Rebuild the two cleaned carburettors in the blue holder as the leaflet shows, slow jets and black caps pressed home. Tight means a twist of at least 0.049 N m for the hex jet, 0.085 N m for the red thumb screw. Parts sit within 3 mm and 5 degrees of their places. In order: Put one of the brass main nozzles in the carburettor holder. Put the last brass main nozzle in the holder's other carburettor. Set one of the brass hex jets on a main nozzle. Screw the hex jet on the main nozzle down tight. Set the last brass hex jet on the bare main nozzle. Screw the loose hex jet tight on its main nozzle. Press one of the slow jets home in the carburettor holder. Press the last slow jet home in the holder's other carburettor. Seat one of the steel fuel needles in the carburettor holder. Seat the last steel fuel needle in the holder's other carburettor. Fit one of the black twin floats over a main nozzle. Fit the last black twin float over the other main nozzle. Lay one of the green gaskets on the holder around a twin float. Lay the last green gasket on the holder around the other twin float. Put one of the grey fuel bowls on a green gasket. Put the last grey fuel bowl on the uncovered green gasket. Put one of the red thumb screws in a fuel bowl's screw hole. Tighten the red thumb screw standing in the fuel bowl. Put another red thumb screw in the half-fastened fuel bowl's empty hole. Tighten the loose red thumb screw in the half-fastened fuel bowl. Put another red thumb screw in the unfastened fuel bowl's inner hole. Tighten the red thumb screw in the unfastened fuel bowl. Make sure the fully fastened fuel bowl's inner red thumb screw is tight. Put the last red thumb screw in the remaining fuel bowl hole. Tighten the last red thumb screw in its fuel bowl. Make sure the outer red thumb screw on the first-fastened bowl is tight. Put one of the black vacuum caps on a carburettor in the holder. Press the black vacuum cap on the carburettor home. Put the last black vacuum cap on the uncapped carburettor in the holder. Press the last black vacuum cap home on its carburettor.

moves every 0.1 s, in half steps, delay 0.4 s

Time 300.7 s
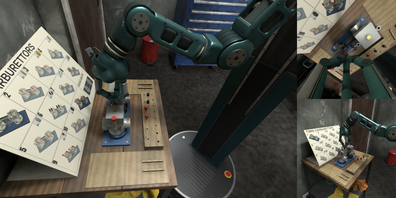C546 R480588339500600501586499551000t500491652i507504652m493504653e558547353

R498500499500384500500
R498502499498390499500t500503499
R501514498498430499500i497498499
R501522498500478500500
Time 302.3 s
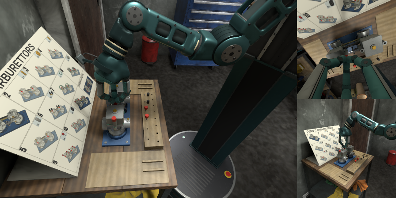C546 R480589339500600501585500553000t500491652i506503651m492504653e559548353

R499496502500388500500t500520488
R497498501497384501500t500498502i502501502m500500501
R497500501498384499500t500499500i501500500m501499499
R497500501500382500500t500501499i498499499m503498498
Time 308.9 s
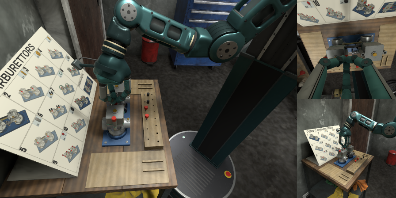C546 R480590339500600501568499573000t500492651i505503650m493504652e557547354

R499488502500426500500t500513493i484491490
R499494502500394500500t500514493i483490490m518490488
R500498500499384502500t500514492i483490488m519489486
R498500499499384502500t500515491i482489487m520488485
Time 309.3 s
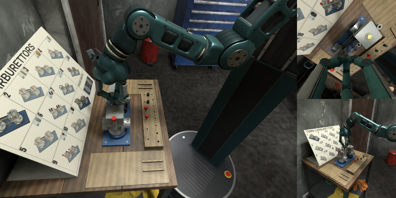C546 R480589339500600500594500535000t500493651i505503651m494504652e560548352

R496500499500384500500t500516491i481489486m521488485
R496498500500382500500t500516490i480488485m522487484
R498500499498384499500t500513493i484491489m517490488
R500510500498416499500t500506496i492496495m509495494
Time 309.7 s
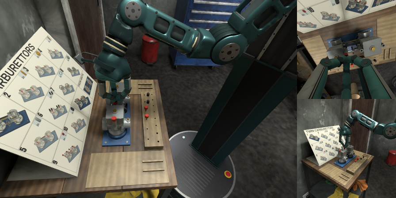C546 R481588339500600501547500588000t500493652i505503651m494504652e552544356

R500522500t500501499i499499499m503498498
R500522500500522500500t500501499m503498498
R502514501500576500500t500501499
R502514501501610498500t500506497i494497497m508495495
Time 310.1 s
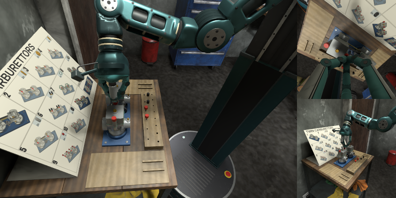C546 R480588339500600500470500595000t500493652i505503651m494504652e540535356

R502514501501620498500t500507496i493496496m510495494
R502512501501620498500t500508496i492495496m511494494
R502512501500620500500t500508496i491495495m512493493
R502512501500620500500t500509496i489494495m513492493
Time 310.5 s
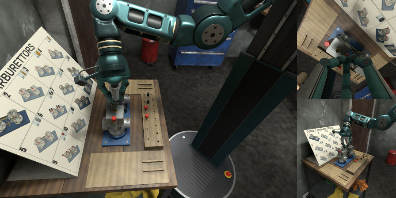C546 R480590339499600500493500600000t500491652i506503650m493504652e546540356

R502512501500618500500t500510495i488493494m514492492
R500502500499586502500t500511495i487493493m515491491
R500490500499542502500t500512494i486492492m517490490
R500486500500480500500t500513493i485491490m517490488
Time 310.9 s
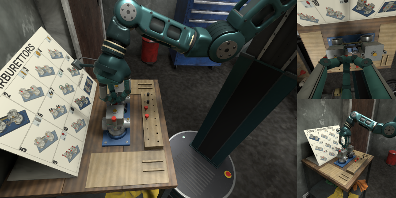C546 R480590339500600500560499580000t500492651i505503650m493504652e555545355

R500490500500426500500t500513492i484491489m518490487
R501496503500394500500t500514492i483490488m519489486
R499498502499386502500t500515491i482489487m520489485
R497498501499384502500t500516491i481489487m521488485
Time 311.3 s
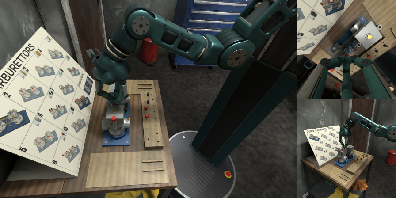C546 R480589339500600500594500535000t500493652i505503651m494504652e559548352

R496500499499382502500t500516490i480488485m522488483
R496500499500382500500
R498500499500384500500t500509494i488493492m513492490
R500508500498416499500t500502498i496498498m505497497
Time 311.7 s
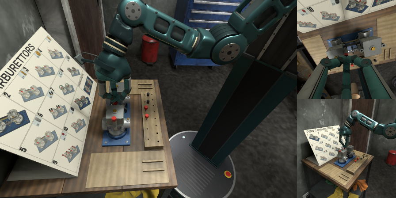C546 R480588339500600501548500588000t500493652i505503651m494503652e552544356

R500520500t500501499i499499499m502499498
R500522500501524498500t500501499
R500514500502576501500
R502514501500608500500t500503498i498499499m505497497
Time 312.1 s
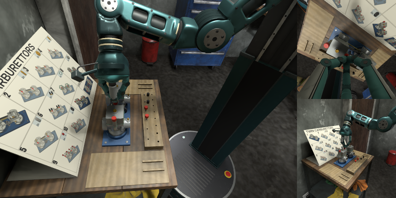C546 R480588339499600500469500595000t500492652i505503651m494504652e540535356

R502512501500618500500t500507497i493496497m510494495
R502512501499620497500t500508496i492495496m511494494
R502512501500620500500t500509496i491495495m512493493
R502512501500620500500i490494494m513492492
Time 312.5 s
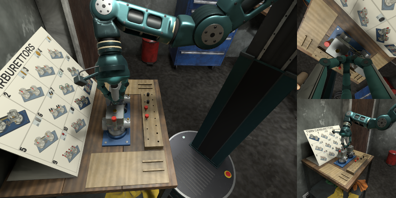C546 R480590339499600500493500600000t500491652i506503650m492504652e546540356

R502512501500620500500t500510496i489493494m514492492
R500512500499588502500t500511495i487493493m515491491
R500512500499544502500t500512494i486492492m517490490
Rt500513493i485491491m518490489
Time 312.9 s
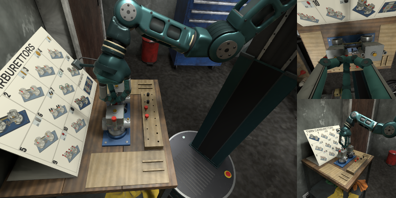C546 R480590339500600501568500574000t500492651i505503650m493504652e557547354

Ri484491490m518489488
Rt500514492i483490489m519489487
Rt500515491i482490488m520488485
R500510500i481489487m521488485
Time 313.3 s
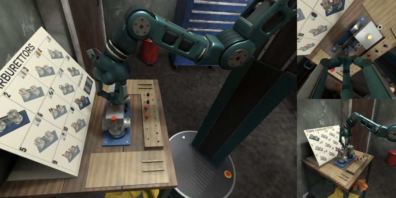C546 R480590339499600500595501533000t500493652i505503650m493504652e560548352

R500498500t500516490i480489486m522487484
R499488502501490498500t500517490i480488485m523487483
R499486502500452500500t500518489i479488484m524486482
R499490502500410500500t500517490i479488485m522487483
R502498501500388500500t500518489i479488484m523487482
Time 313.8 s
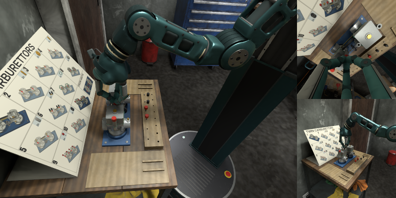C546 R480590338500600500595500533000t500493652i505503651m494504652e560548352

R497498501499384502500i478487483m524486481
R497500501497384501500t500519488i477487482m525486480
R496500499498382499500i476486482m525485480
R498500499500382500500
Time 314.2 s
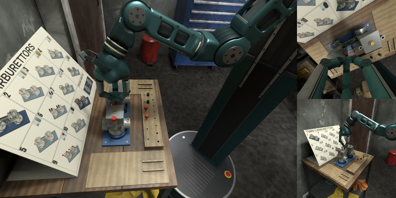C546 R480588339500600501566499575000t500493652i505503651m494503652e556546355

R498502499500394500500t500516490i480489485m522488483
R501512498498434499500t500510494i488493492m514492490
R501522498498484499500t500503498i496498498m505497497
R502520501500546500500t500500499i499499499m502499498
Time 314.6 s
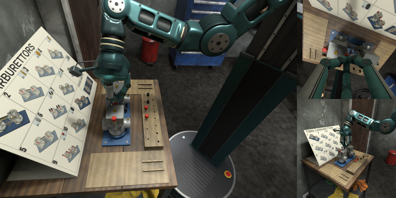C546 R480588339500600500490499599000t500493652i505503651m494503652e544538356

R501516503502592501500
R500516500501616498500i499499499
R500514500501620498500
R502514501500620500500
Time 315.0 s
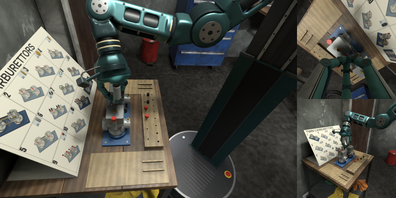C546 R480589339499600499473500596000t500491652i506504651m494504651e541536356

R502514501500620500500m502499500
R502514501500620500500
R502510501500610500500i499500500
R502498501499570502500m501499500
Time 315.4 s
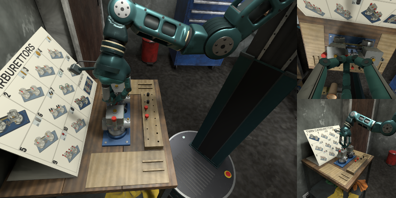C546 R480590339500600501550499587000t500491652i506504650m494504651e553545355

R502488501499518502500
R500486500499456502500t500503499
R499492502500412500500
R499498502500388500500
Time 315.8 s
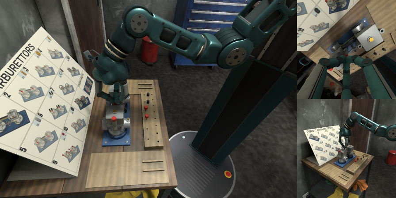C546 R480589339501600500594499535000t500491652i507504651m493504651e560548352

R497498501499384502500
R496498499499382502500i498499499
R496500499500382500500t500503499
R498500499500382500500m503498499
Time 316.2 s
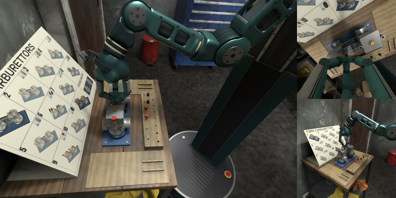C546 R480588339501600501566499575000t500491652i507504651m493504652e556546355

R500502500498394499500
R500514500498434499500t500503499m503498498
R500524500500484500500m503498498
R500520500500546500500
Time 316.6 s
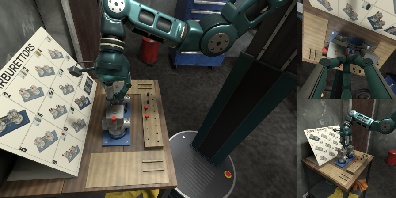C546 R480588339500600501490499599000t500492652i507504651m493504652e544538356

R502512501500592500500t500506497i495497498m507496496
R502512501501616498500t500507497i493496497m509495495
R502512501501620498500i492495497m510494495
R503512499501620498500t500508496i491495496m511493494
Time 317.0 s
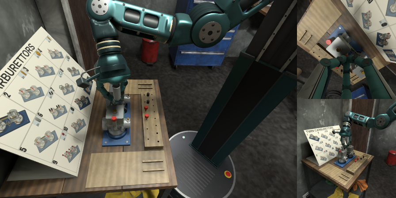C546 R480590339499600500473500596000t500492652i506504650m492504652e541536356

R503514499500620500500t500509496i490494495m513493493
R503514499500620500500t500509495i489493494m514492492
R503510499499608502500t500510494i488493493m515491491
R500498500499570502500t500511494i486492492m516491490
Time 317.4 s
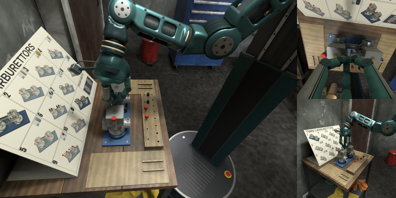C546 R480590339500600501550499587000t500493652i506503651m493504652e553545355

R500488500500520500500t500512493m517490489
R499486502500458500500t500513493i484491490m517490488
R499492502500410500500t500512493i485491490m516491489
R501498503498388499500t500513493i484491490m517490489
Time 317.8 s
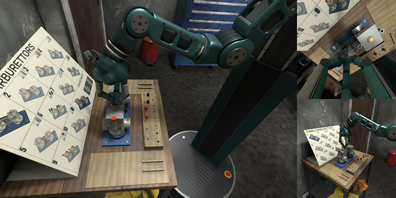C546 R480590339500600500594500535000t500493652i506503651m494504652e560548352

R498498499497382501500t500513492i483490488m518489487
R498498499499382502500t500514492i482490488m519489487
R496500499499382502500t500515491i481489487m520488485
R497500501500384500500t500516491i480489486m521488485
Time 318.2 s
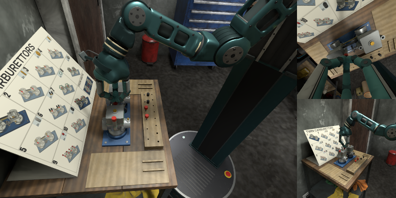C546 R480588339501600501566499575000t500493652i505503651m494504652e556546355

R498502499498394499500t500513493i484491489m517490488
R500512500498434499500t500506496i492495495m509495494
R501522498500484500500t500501499i498499499m503498498
R500520500502546501500t500501499
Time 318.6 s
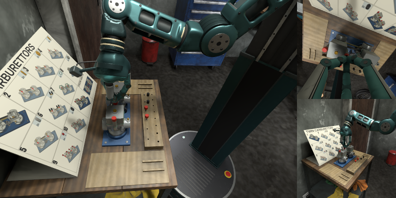C546 R480588339499600500490499599000t500493652i505503651m494503652e544539356

R500514500502592501500i499499500m503498498
R502514501501614498500t500506497i494497497m509495495
R500514500499620497500t500507496i493496496m510494494
R502514501498620499500t500508496i492495496m511494494
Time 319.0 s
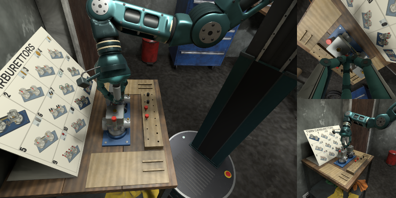C546 R480590339499600500473500596000t500491652i505503650m493504652e541536356

R502512501500620500500t500509496i490494495m512493493
R502512501500620500500t500509495i489494494m514492492
R500512500500610500500t500510494i488493493m514492491
R500512500499570502500t500511494i487492492m516491490
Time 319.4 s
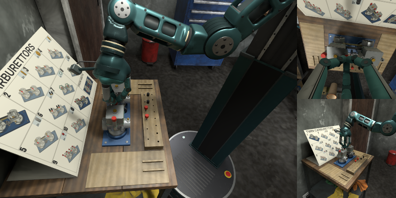C546 R480590339500600500550500587000t500492652i505503650m493504652e553545355

Rt500512494i486492492m517490490
R500512500500506500500t500513493i485491490m518490488
Ri484491490m519489488
Rt500514492i483490489m520489486
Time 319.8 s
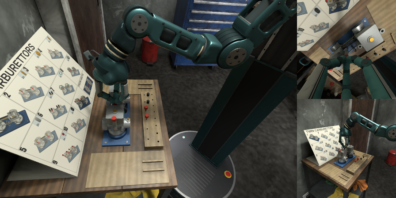C546 R480590339500600500594500535000t500493651i505503650m493504652e560548352

R499512502500502500500t500515492i482490488m521488486
Rt500516491i481489487m522488485
R499506502t500516490i480488486m522487483
R499494502t500517489i479488485m523487482
R499486502500480500500t500518489i478487484m524486482
R499488502500438500500
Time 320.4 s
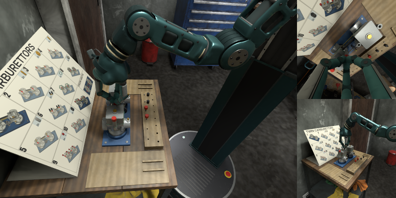C546 R480590338500600500594500533000t500493652i505503650m493504652e560548352

R502494501500402500500i479488484
R502498501500386500500i478487483m524486481
R497498501499384502500t500519488i477487482m525486480
R496500500499382502500i476486482
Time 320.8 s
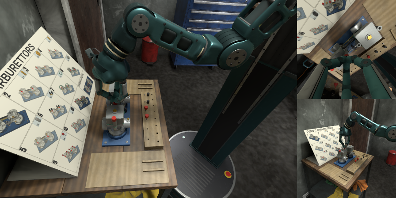C546 R480588339500600500587499549000t500493652i505503651m494503652e559548353

R496500499498382499500m525485480
R498500499498384499500t500517489i479488484m523487482
R500504500500404500500t500511493i486492490m515491489
R501518498500446500500t500504497i494497496m507496495
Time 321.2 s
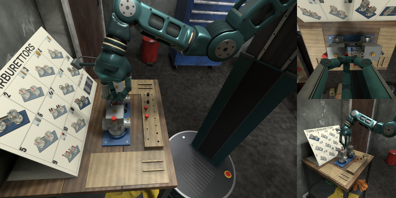C546 R480588339500600501525499597000t500493652i505503651m494503652e550543356

R501522498500504500500t500500499i499499499m502499498
R500516500500562500500
R500514500500602500500t500504498i496498498m507496496
R500512500501618498500t500507497i494496497m509495495
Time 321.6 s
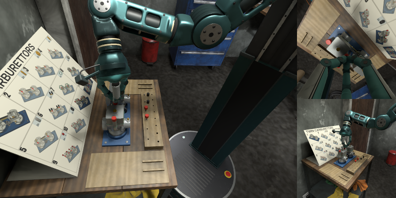C546 R480589339500600500461500592000t500492652i506503651m494504652e540535356

R502512501501620498500t500508497i492496497m510494495
R502512501500620500500t500508496i491495496m511493494
R502512501500620500500t500509496i490494495m513493493
R502512501500620500500t500510495i489494494m514492492
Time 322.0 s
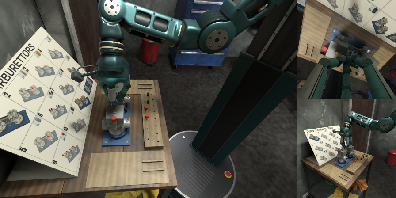C546 R480590339500600500517500598000t500492651i505503650m493504652e548541356

R502506501499600502500t500511494i488493493m515491491
R502494501499556502500t500512494i487492492m516491490
R499486502500500500500t500512493i486492491m517490489
R499488502500440500500t500512494i486492492m516491490
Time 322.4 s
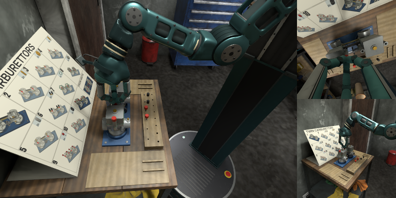C546 R480590339501600500584499555000t500492652i505503650m493504652e558547353

R499494502499402502500t500512493i485491491m517490489
R500498500499386502500t500513493i484491490m518490488
R498498499499384502500t500514492i483490488m519489487
R496500499500382500500t500515491i482490487m520489485
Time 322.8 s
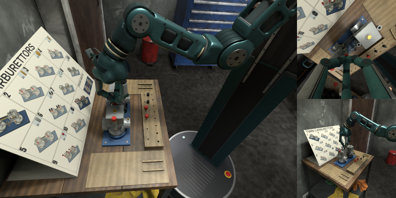C546 R480588339501600501587499549000t500493652i505503651m494504652e559548353

R496500500500382500500t500516491i481489487m521488485
R497498501500384500500t500514492i483490488m519489486
R500506500498404499500t500507496i491495494m511494493
R501524498498446499500t500501499i499499499m503498498
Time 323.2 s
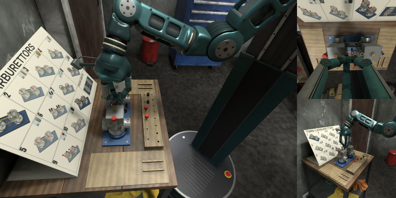C546 R480588339500600501525499597000t500493652i505503651m494503652e550542356

R501530498500504500500t500501499
R500522500500562500500m503498498
R500522500501602498500t500506497i494497497m508495495
R500522500501618498500i493496497m509495495
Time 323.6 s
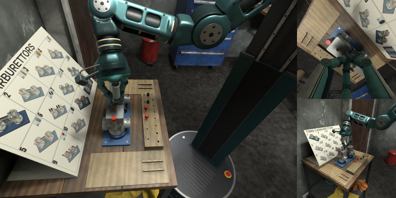C546 R480590339500600500462500592000t500492652i506503651m493504652e539535356

R502520501501620498500t500508496i492495496m511494494
R502520501498620499500t500508496i491495496m512493494
R502520501498620499500t500509496i489494495m513492493
R502520501500620500500t500510495i488493494m514492492
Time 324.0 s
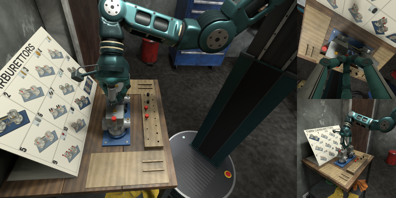C546 R480590339499600500517500599000t500492652i506503650m493504652e548541356

R500512500500600500500t500511494i487493493m516491491
R502496501500556500500t500512494i486492492m517490490
R500488500500500500500t500513493i485492491m517490489
R499488502500442500500
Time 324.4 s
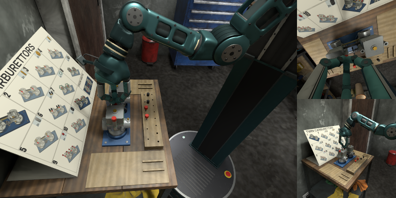C546 R480590339500600500584500555000t500492652i505503650m493504652e558547353

R499492502500402500500m517490488
R502496501499386502500t500513492i484491489m518490487
R498496499499382502500t500514491i483490488m519489486
R496500500500382500500t500515491i482489487m520488485
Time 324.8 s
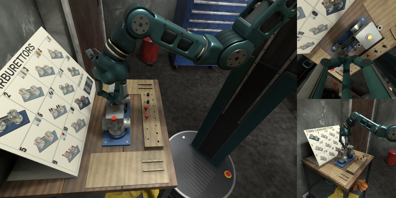C546 R480589339501600501587499549000t500493652i505503651m494504652e559548353

R496500500500382500500t500516491i481489487m521488485
R498500499498384499500t500514492i483490488m519489486
R500506500498404499500t500507496i491495494m511494493
R501522498498448499500t500501499i499499499m503498498
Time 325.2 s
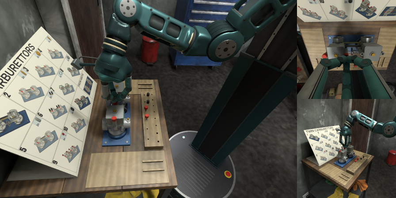C546 R480588339500600501524499597000t500493652i505503651m494503652e549542356

R501530498500504500500t500501499
R500522500502562501500m503498498
R500522500501600498500t500506497i494497497m508495495
R500520500499616497500i493496497m509495495
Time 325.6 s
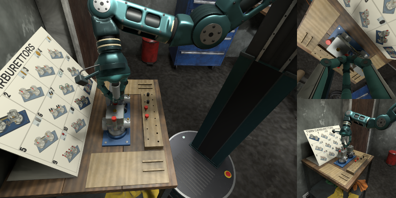C546 R480590339500600499462500592000t500492652i506503651m493504652e539535356

R500520500499620497500t500508496i492495496m511494494
R502520501501622498500t500508496i491495496m512493494
R502520501500620500500t500509496i489494495m513492493
R502520501500620500500t500510495i488493494m514492492
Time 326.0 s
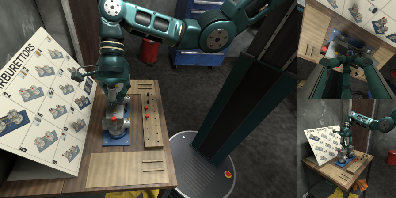C546 R480590339499600500507500600000t500492652i506503650m493504652e545539356

R500520500500600500500t500511494i487493493m516491491
R500520500500556500500t500512494i486492492m517490490
Rt500513493i485491491m518490489
R500520500500504500500i484491490m518489488
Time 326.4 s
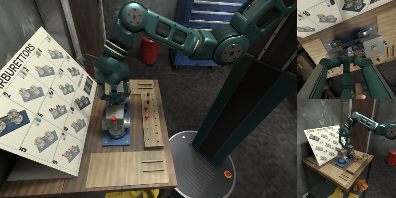C546 R480590339500600500584500555000t500492652i505503650m493504652e558547353

Rt500514492i483490489m519489487
Rm520488486
Rt500515491i481489488m521488485
Rt500516490i480489486m522487484
